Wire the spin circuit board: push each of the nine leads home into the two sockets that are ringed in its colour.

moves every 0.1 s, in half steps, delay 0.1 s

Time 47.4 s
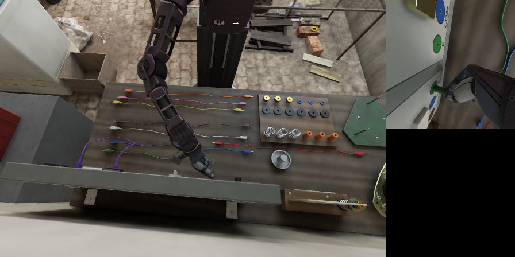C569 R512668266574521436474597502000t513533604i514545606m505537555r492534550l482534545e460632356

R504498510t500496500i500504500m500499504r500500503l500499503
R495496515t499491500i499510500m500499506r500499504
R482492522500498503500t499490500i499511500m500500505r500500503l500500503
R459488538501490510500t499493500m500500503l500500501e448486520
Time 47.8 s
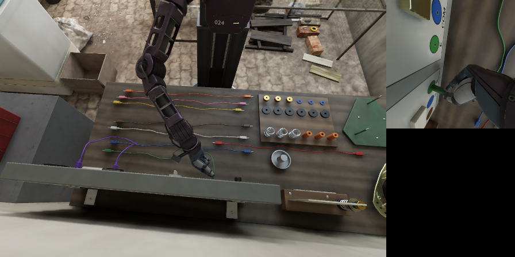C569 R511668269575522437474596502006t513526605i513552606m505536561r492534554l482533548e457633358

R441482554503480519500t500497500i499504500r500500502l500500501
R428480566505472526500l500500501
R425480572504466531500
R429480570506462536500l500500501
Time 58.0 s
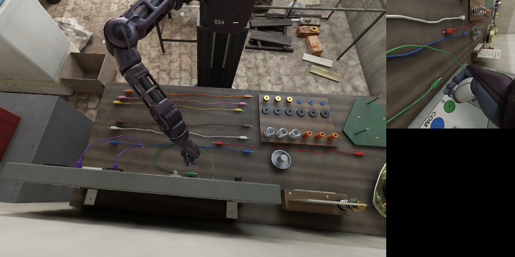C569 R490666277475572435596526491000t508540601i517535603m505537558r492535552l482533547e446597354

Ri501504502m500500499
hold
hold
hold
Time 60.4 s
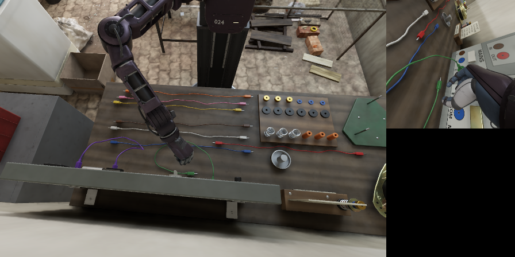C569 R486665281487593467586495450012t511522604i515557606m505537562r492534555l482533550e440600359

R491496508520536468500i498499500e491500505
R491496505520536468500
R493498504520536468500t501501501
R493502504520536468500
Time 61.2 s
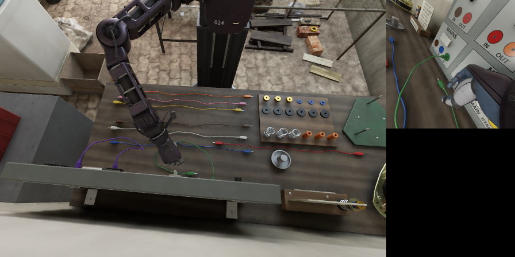C569 R483667282524597495541485410010t512523605i513556606m505537562r492534555l482533550e438603361

R500510494520536468500
R500512494520536468500e506510495
R502514490518536470500
R503516489517534471500
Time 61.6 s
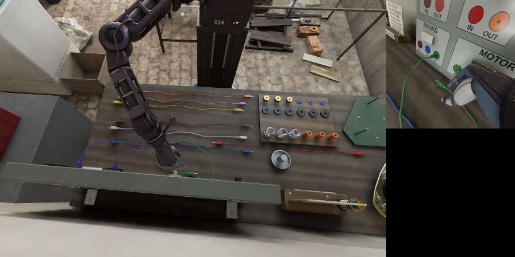C569 R484669280546589499512493401010t512523605i513556606m505537562r492534555l482533550e439606361

R503520489514526477500
R505520485509518483500
R506520486505508493500
R508516490501502499500
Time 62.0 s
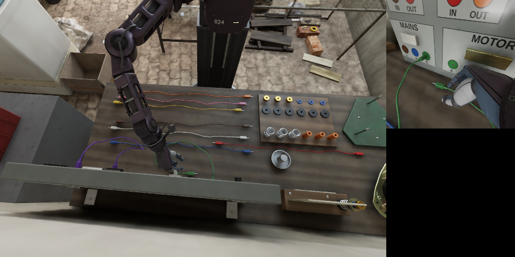C569 R485674277557582499498500400010t512523605i513556606m505537562r492534555l482533550e442611359

R504508496
hold
hold
hold
R512496492
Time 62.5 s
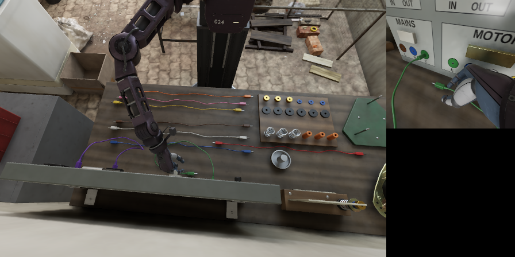C569 R485675276557582499498500400010t512523605i513556606m505537562r492534555l482533550e443613359

R522496480
R530506473
R530516473
R521526484499502501500
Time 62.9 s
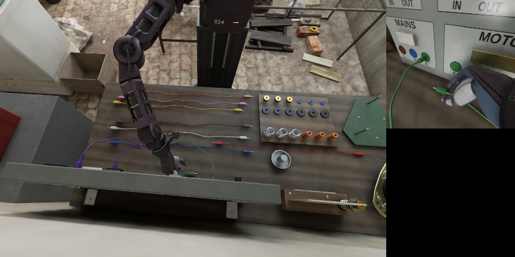C569 R489676272557582499498500400010t512523605i513556606m505537562r492534555l482533550e450616355

R509530495t500507500i500494500
R503524500
R501514501500500500500t500507500i500493500
R501506501t500507499i500493499
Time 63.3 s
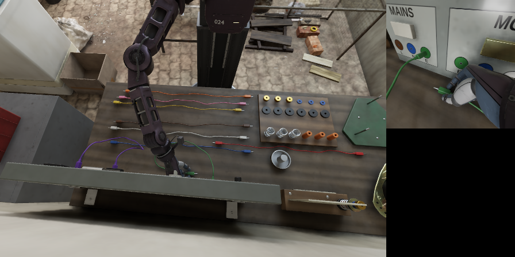C569 R491681270557582498497500400003t513528605i513551606m505537562r492534555l482533550e453620354

Rt499506499i500497499
Rt499507498i501494498l500500499
Rt500511496i502490496m500500497r500500498l500500498
R504500502
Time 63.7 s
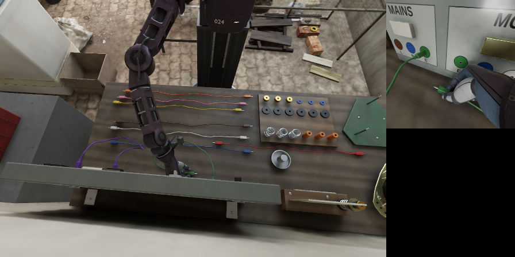C569 R491681270557582498497500400001t514529605i513550606m505537562r492534555l482533550e453620354

R503492503t499512496i502490497r500500497l501500498
R502478509m500500497l501500498
R504466516t500508498i501492498r500500498
R504462529t500506498i500494498m500500497r500500498l500500498
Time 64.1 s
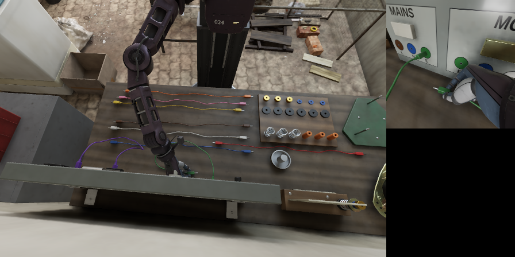C569 R491679271557582498497500400000t512530605i514550606m505537558r492534552l483533547e450616355

R504464537t501506498i500493498e464438511
R503474533r500501499l500501499e476448506
R503484521e487470504
R504492513e491488505
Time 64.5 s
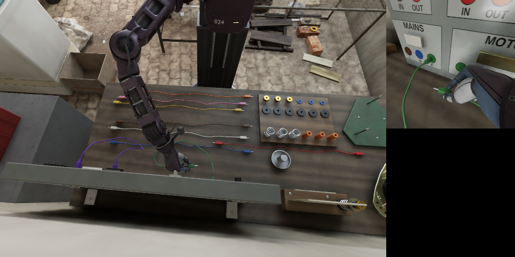C569 R491673277557582498497500400001t512529605i513549606m505537556r492534551l482534546e444606356

R503496506
hold
hold
R501486501501500499500t502509498i501492498m500500501
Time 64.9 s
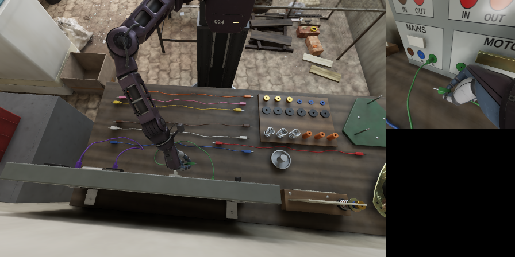C569 R491672278557582498498500400001t512529605i513549606m505537556r492535550l482534546e444605357

R501476501503504497500t502513496i502488496m500500499r499501499l500500499
R501472501512514489500m500500498r499501498l500500498
R500476503522524480500t502513496i502487495
R498480504528530474500m500500498r500501498
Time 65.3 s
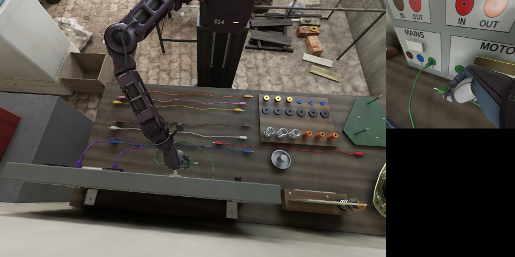C569 R491668278561579500491507401000t513530605i513549606m505537555r491535549l482534544e443601357

R497482506530534473500
R497490508529536476500
R497500511529538476500m500501499r500500499l500501499
R495506513529540476500e500486500
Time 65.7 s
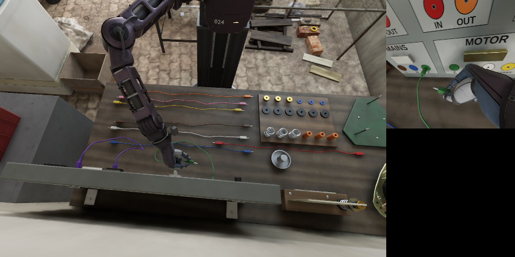C569 R491665279575566498470531410001t513530605i513549606m505537554r492536548l482534544e444596356

R495508513529540479500e497492503
R497508511528540480500e501490499
R497508511528542480500e506482497
R498508507526544481500e510484493
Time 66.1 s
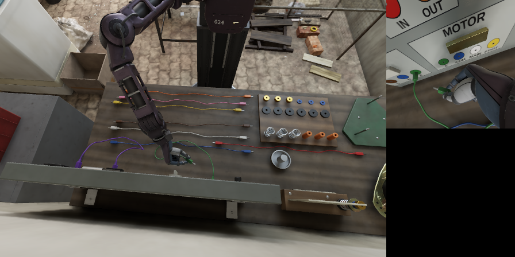C569 R489666281583554486453555431001t513530605i513549606m505538553r492536547l482535543e444593356

R499506501526546481500e512488492
R499502496523546481500
R500502494522546483500e519486488
R502502490519546482500
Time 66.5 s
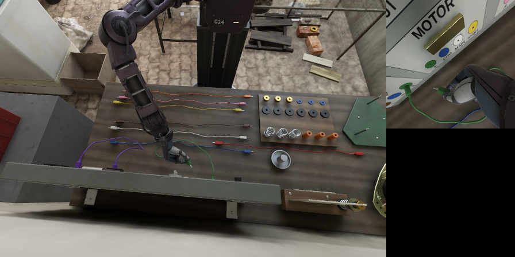C569 R489668280582547468444572461001t513530605i513549606m505538553r492536547l482535543e448590354

R502502490519548482500e523488487
R502500487519548482500e523492487
R502498485515544484500e519500488
R504498480512536486500e513510491
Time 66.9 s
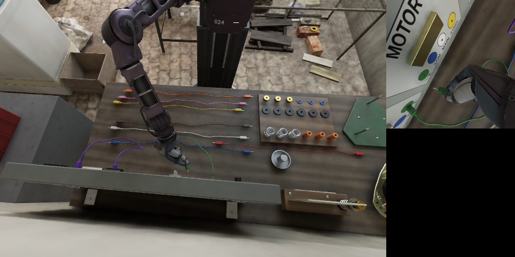C569 R488668277573542447446583491001t513530605i513549606m505538553r492536547l482535543e452588351

R501500477508526490500e510518491
R501500477504514496500e509520492
R501500480501506499500e504520496
hold
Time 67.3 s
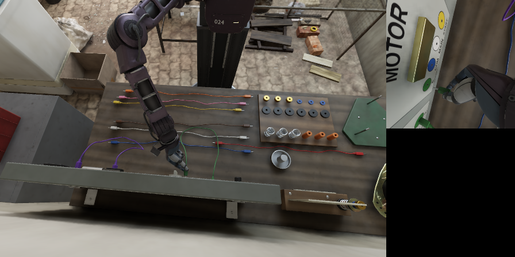C569 R488668271566541438450587504001t513530605i513549606m505538553r492536547l482535543e454592350

R501498499
hold
hold
hold
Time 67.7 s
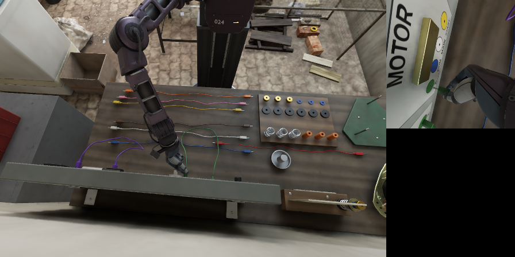C569 R488668270566541437450587504001t513530605i513549606m505538553r492536547l482535543e454592350

R502496496503502500500
R502496493507506499500
R502498493e500514500
R500498492503502500500e499520499
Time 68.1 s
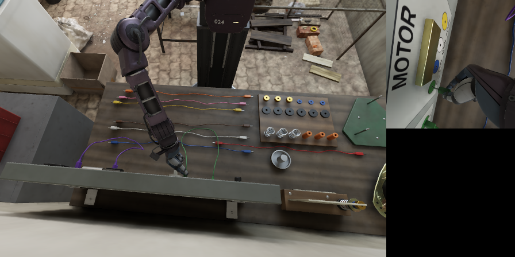C569 R488668269565543437451587508001t513530605i513549606m505538553r492536547l482535543e455594350

R499498490
R502496490
R503496489
R503498486t504515495i503485494m500500499
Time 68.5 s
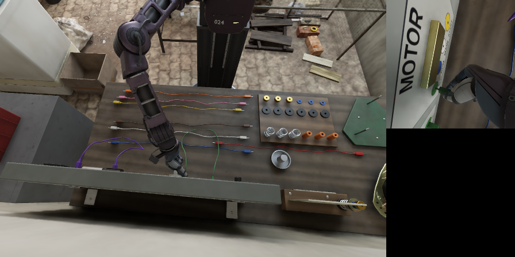C569 R488668267565543437451587509001t512530605i513549606m505538553r492536547l482535543e455596349

R502498487t504517494i503482493
Rt505519492i504480491
Rt504522491i504478490
Rt505524490i505476489
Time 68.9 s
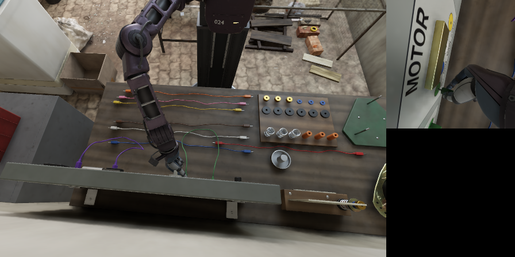C569 R488667266565543437451587509000t513531605i513549606m505538552r492536547l482535543e456597349

Rt505525489i505475488
hold
hold
hold
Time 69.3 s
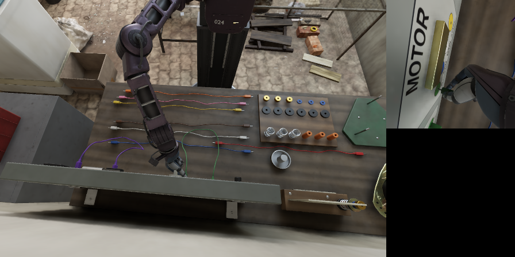C569 R488667266565543437451587509000t513531605i513549606m505538552r492536547l482535543e456597349

hold
hold
hold
hold
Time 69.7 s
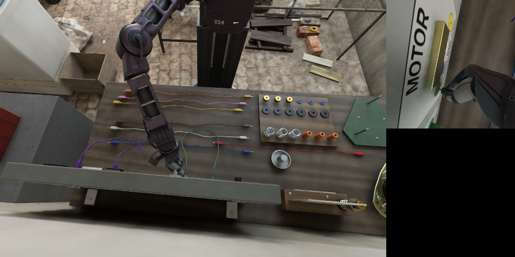C569 R488667266565543437451587509000t513531605i513549606m505538552r492536547l482535543e456597349

hold
hold
hold
hold
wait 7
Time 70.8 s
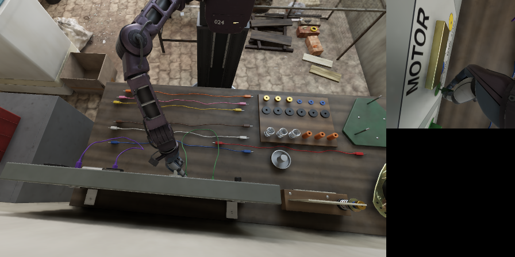C569 R488667266565543437451587509000t514531605i513549606m505538552r492536547l482535543e456597349

R503498494
R502498490t504527487i506472485
Rt504528487
hold
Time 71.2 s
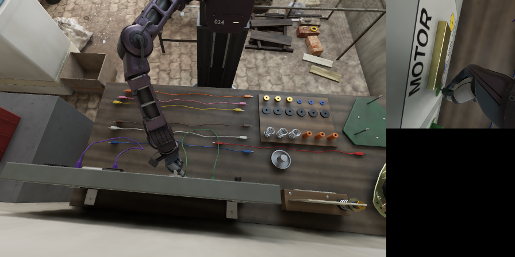C569 R487667264565543437451587509000t514531605i513549606m505538552r492536547l482535543e456598349

hold
hold
hold
hold
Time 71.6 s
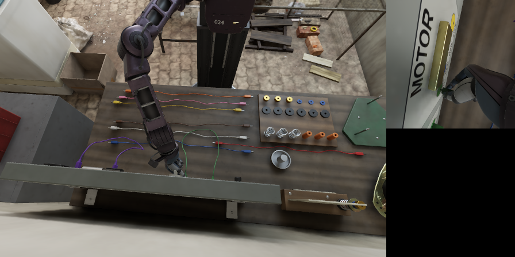C569 R487667264565543437451587509000t513531605i513549606m505538552r492536547l482535543e456598348

hold
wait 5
R503500503t504521491i505478490
R503500506t501508498i501492498
R502500509499498501500t500499500i500501500
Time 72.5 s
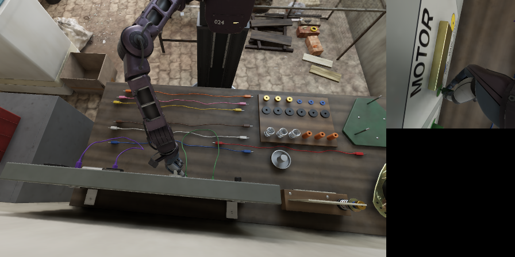C569 R488668265565543437451587509000t513531605i513549606m505538552r492536547l482535543e456598349

R504500516497498500500t500497500i500503500
R504502529496496501500t500495499i500505499
R504504537493496501500t499495499m500499504r500500501l500499503e472488514
R505502526t499497500i499502500m500499503r500498505
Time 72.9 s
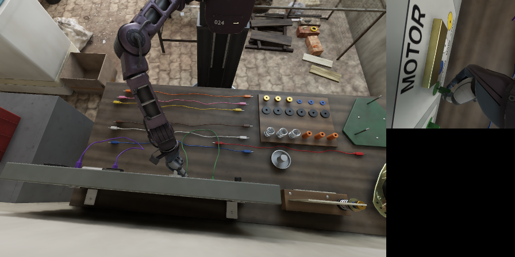C569 R488668268566542437450586505006t513527605i513553605m505538552r492536547l482535543e453595351

Rm500499507r500499504l501498505
Rt500501500i500499500m500500503l500500503
Rr500499503l500500502
Rm500500502l500500501
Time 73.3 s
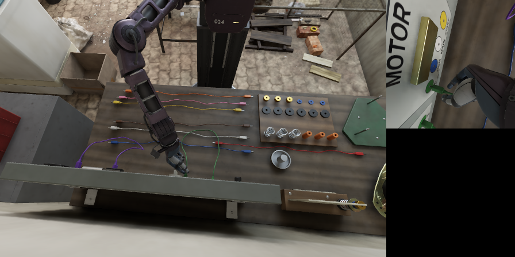C569 R488669270566541437450587504007t513525605i513554606m505537558r492535552l482533547e452595351

Ri500499500m500500502r500499503l500500501
Rt500505500i500495500m500500504r500500502l501499502
R504498502
R506498500t500505500i501494500
Rt500505500i501494500
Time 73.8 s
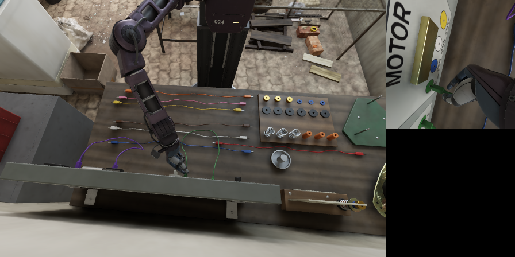C569 R488668270566541437450587504001t513529605i513550606m505537562r492534555l482533550e452595351

Rt500505500i501495500
R501498499t500505500
R500498497t500505498i501494498
R502496493t501508497i501490497m500500498r500500498l500500498
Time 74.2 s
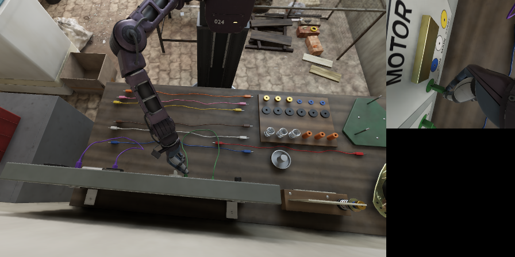C569 R488668270566541437450587504000t512532605i514547606m505537562r492534555l482533550e452596351

R502496487m500500497
R501494480r500500497
R498494480m500500497l501500498
R498494480r500500498
